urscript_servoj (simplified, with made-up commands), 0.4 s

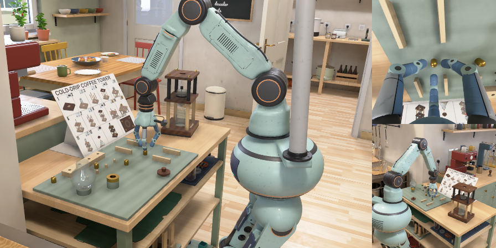R joints 16 38 110 2 26 -47, 439 -132 59, -1 -1 -100, 88 48 -1, 34, tips 0 -25 147, 21 13 147, -21 12 147. Torso joints 309. Base. Camera 262 1290 657, 1 -94 -33, -100 -3 4
servoj([0.2785, 0.6705, 1.9271, 0.0417, 0.4605, -0.8197])
rq_move(195)
set_thumb([0.000, -0.025, 0.147])
set_index([0.021, 0.013, 0.147])
set_middle([-0.021, 0.012, 0.147])
set_torso([0.309])
set_base([0.000, 0.000, 0.0000])

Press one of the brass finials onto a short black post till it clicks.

servoj([0.2808, 0.7133, 1.9068, 0.0440, 0.4379, -0.8243])
rq_move(194)
set_index([0.022, 0.013, 0.147])
set_base([0.000, 0.000, -0.0001])
